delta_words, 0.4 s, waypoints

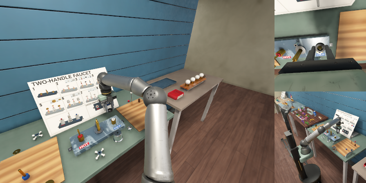R -192 476 600, 5 100 -6, 78 0 63, 34. Base. Camera 594, 0 49 87, 100 0 0

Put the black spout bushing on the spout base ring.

R left 56 up 37 near 112 tipaway 0 close 33 B500500500
